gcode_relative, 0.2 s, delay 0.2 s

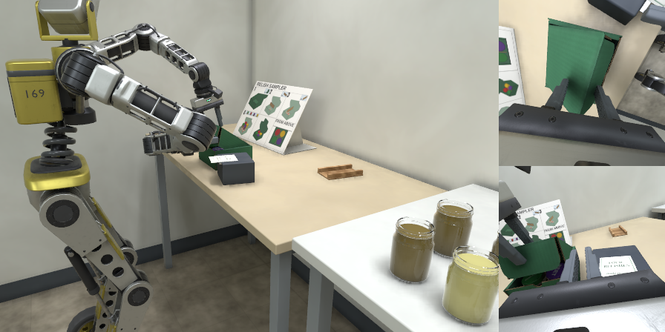R 441 -69 931, 100 -4 -2, -4 -100 -1, 14. L 499 61 947, 24 0 -97, -97 0 -24, 49. Base. Camera -40 -1206 1250, 46 83 -32, 88 -48 0

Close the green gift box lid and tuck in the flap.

T1 G91 G1 X-2.5 Y-6.9 Z7.8 A-5.8 B2.1 C-0.9 S13.8
T2 G91 G1 X-4.8 Y-0.1 Z-11.0 A0.0 B-5.3 C-0.1 S51.6
